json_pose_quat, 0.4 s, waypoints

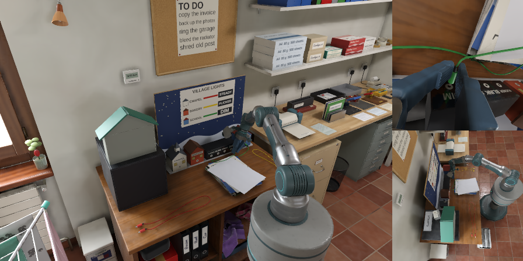R 729 -72 40, -5 36 -93, -19 91 36, 9. Base. Camera -660 642 1106, 82 -26 -50, -31 -95 -1
{"arm": {"position": [0.729, -0.072, 0.040], "rotation": [0.005, 0.099, -0.978, -0.185], "gripper": 0.009}, "base": [0.000, 0.000, 0.000]}

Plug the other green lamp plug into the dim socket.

{"arm": {"position": [0.742, -0.069, 0.041], "gripper": 0.007}}
